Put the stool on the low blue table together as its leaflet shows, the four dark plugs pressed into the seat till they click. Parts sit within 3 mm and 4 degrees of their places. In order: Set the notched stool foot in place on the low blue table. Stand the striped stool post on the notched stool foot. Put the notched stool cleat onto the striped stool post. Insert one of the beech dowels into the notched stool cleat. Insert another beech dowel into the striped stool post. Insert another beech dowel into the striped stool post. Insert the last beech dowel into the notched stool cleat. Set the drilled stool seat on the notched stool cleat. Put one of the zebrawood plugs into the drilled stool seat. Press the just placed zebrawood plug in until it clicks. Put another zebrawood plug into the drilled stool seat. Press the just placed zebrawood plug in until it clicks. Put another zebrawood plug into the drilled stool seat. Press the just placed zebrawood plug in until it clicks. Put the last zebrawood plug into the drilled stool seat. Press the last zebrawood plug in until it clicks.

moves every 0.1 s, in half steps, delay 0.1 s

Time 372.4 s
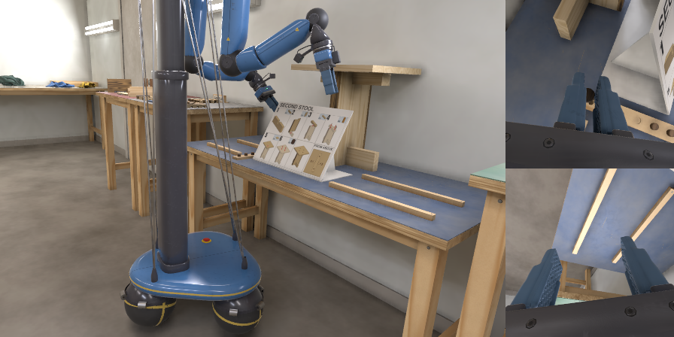C514 R562508549528595487534503594067e478486584 L532532700563571467440517422014e432486673

L548396535505504494500
L546396529504504496500
L547396523504504496500
L548394517504504497500
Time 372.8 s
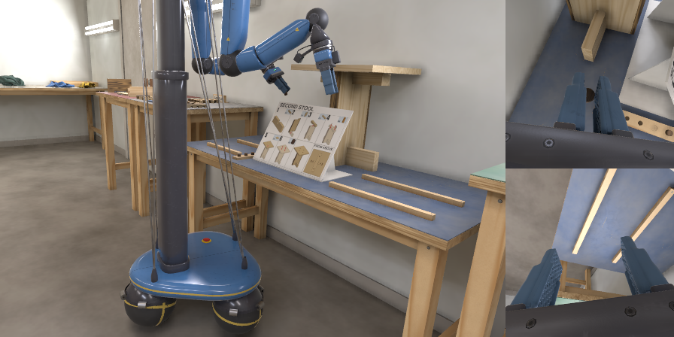C514 R562508549528595487534503594067e478486584 L541512707565570468439523424014e440486679

L552394508503506499500
L556398499502506501500
L564404487500504504500
L570412476497504505500
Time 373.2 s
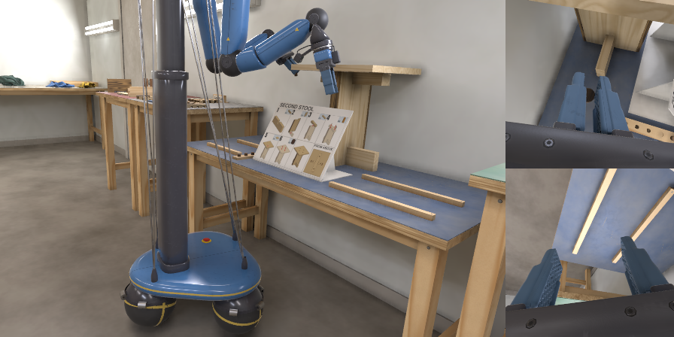C514 R562508549528595487534503594067e478486584 L554486708563570468436525427014e460482691

L576420464496504504500
L580430455495502506500
L583442445492500507500
L583450436492500507500
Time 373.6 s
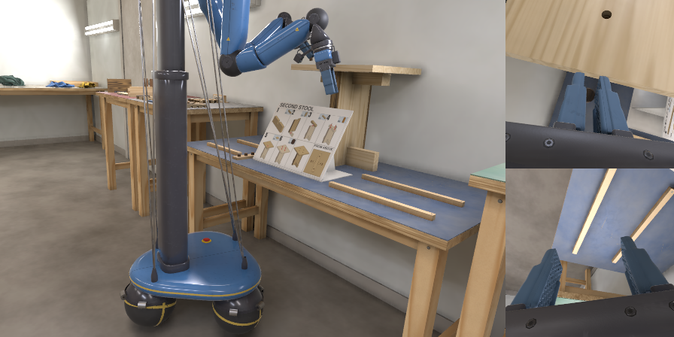C514 R562508549528595487534503594067e478486584 L571469700559572464433518428014e481474695

L584460430492498507500
L584470425490496506500
L580482419492496507500
L578490414492494507500
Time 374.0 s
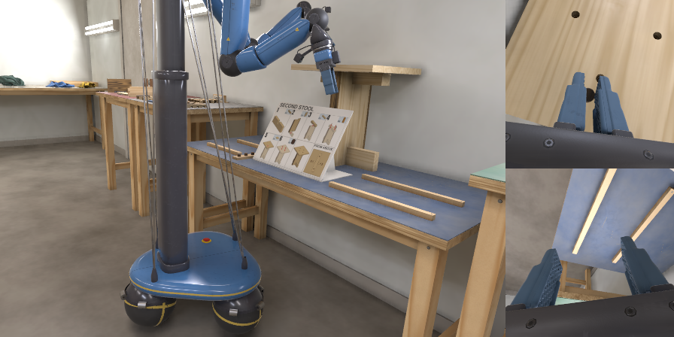C514 R562508549528595487534503594067e478486584 L590461684555573460433509426014e497463691

L574498409493494505500
L568506407495494506500
L563516404497492505500
L558524404498492504500
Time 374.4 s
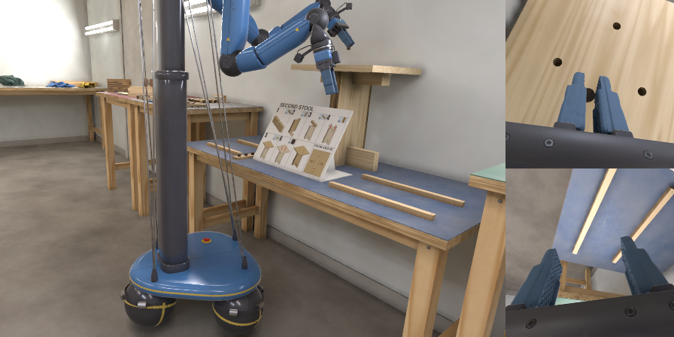C514 R562508549528595487534503594067e478486584 L607461663552575458436502423014e507455681

L551532405498492504500
L544536410499494502500
L535542433500496500500
L526544461
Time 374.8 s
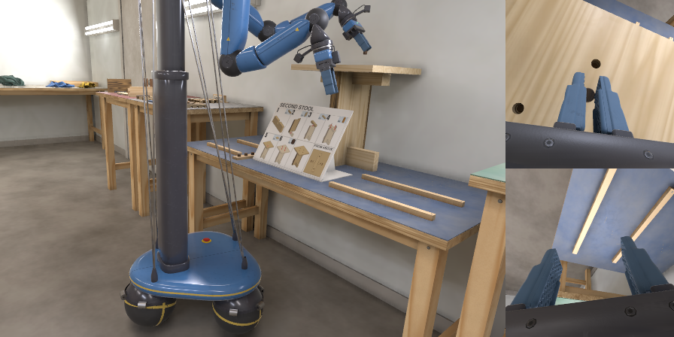C514 R562508549528595487534503594067e478486584 L618468643552576460440499420014e512448671

L514538485
L504528497
L499516502
L499506502
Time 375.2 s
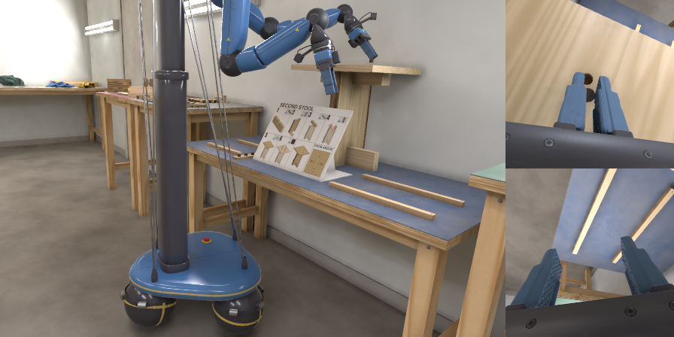C514 R562508549528595487534503594067e478486584 L621475639552576460440499420014e512448670

hold
hold
hold
L503500499
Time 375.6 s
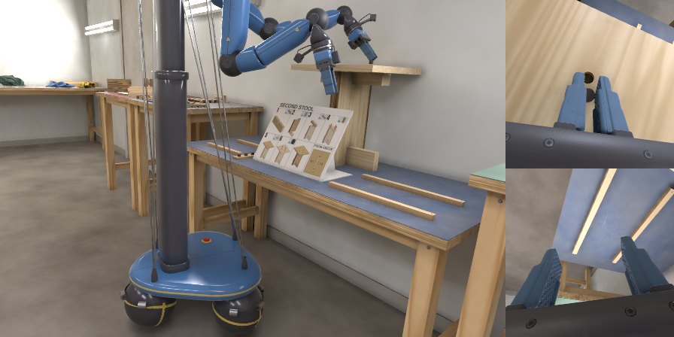C514 R562508549528595487534503594067e478486584 L621476639552576460440499420014e512448670

L506500496
L508500493
L508500493
L508500493
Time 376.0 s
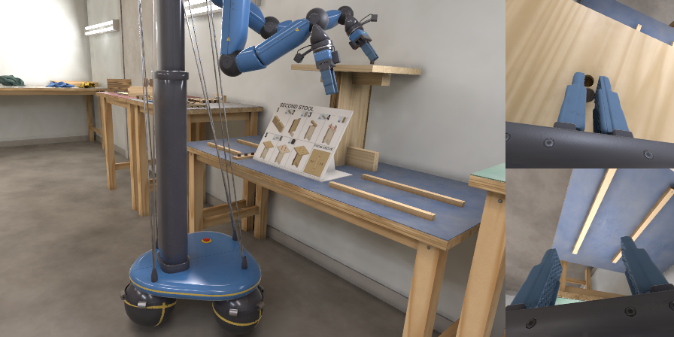C514 R562508549528595487534503594067e478486584 L622476638552576460440499420014e513446670

L508500493501498498500
L510500494
L510502494
L507502495
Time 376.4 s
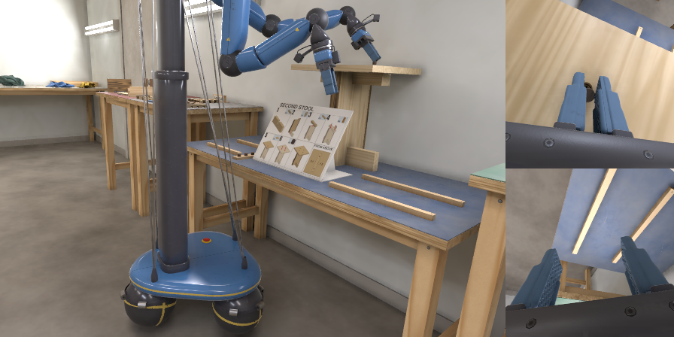C514 R562508549528595487534503594067e478486584 L624476637553575461441500419014e515443668

L507506495
L506506496
L504506497
L500510500
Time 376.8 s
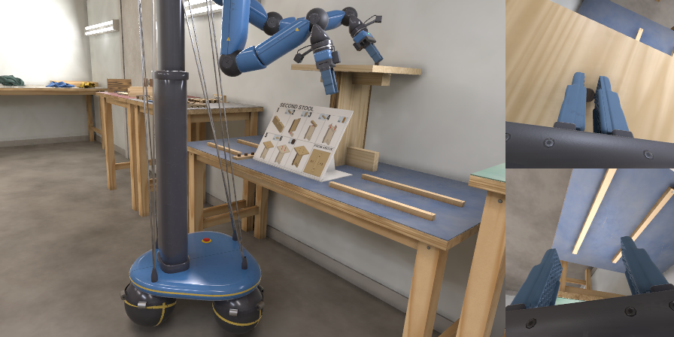C514 R562508549528595487534503594067e478486584 L626478636553575461441500419014e516442668

L498510499
L498510499
L498512499
L498516499
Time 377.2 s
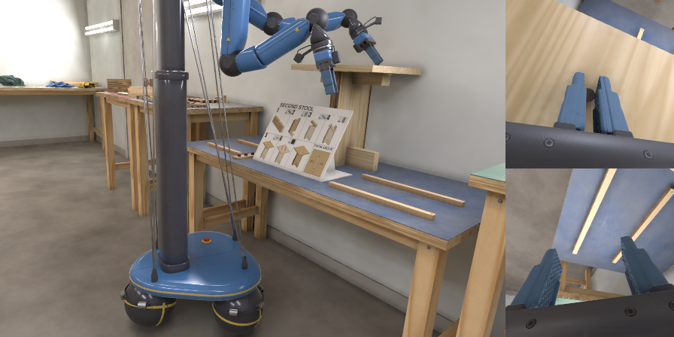C514 R562508549528595487534503594067e478486584 L626479636554575461441500419014e515442668

L498520499
L498522499
L497524501
L497528501
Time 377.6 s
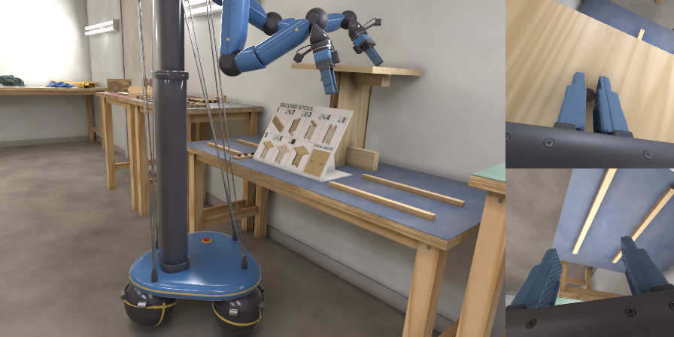C514 R562508549528595487534503594067e478486584 L626480635554574461441501419014e515442668

L496532503
L496534503
L496538503
L497538501
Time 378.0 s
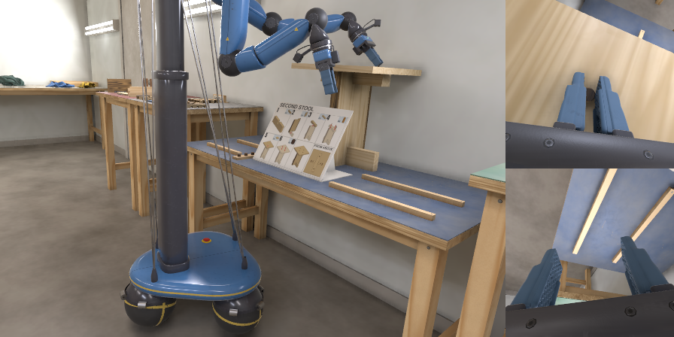C514 R562508549528595487534503594067e478486584 L626481635555574461441501419014e515443668

L496542503
L506504501500500500500
hold
hold
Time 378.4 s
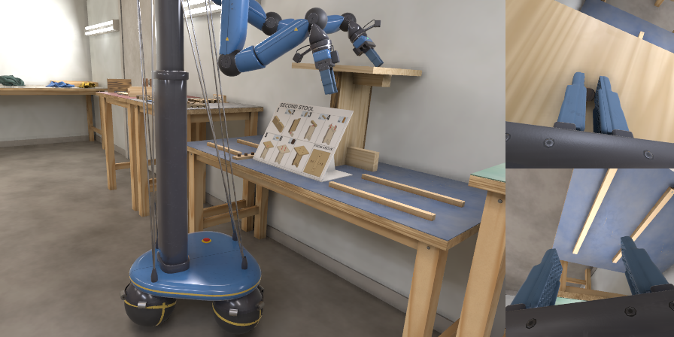C514 R562508549528595487534503594067e478486584 L626481635555573460441501419014e515443668

hold
hold
hold
hold
